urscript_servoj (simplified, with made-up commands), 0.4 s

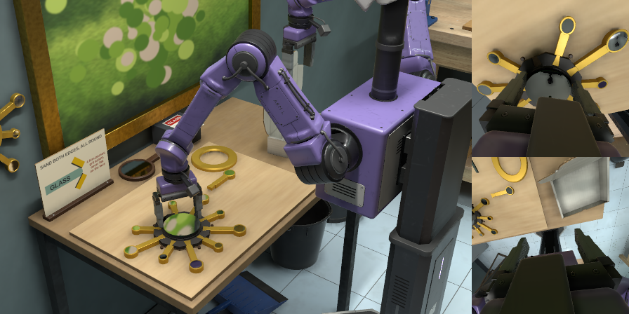R joints 156 31 65 109 0 -109 99, 350 -80 333, 0 0 -100, 0 -100 0, 94. L joints 154 11 -17 121 5 -37 -37, 410 368 48, 0 0 -100, -50 -87 0, 93. Torso joints 651. Base. Camera -540 1318 1035, 53 -67 -52, -78 -62 -1
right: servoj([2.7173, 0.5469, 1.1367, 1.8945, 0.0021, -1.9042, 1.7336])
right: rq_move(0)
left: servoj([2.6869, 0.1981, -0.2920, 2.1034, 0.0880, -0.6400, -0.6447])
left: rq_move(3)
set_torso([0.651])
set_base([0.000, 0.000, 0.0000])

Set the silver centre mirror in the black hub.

left: servoj([2.6721, 0.2018, -0.2897, 2.0994, 0.0843, -0.6277, -0.6475])
left: rq_move(16)
set_base([0.000, 0.000, 0.0001])
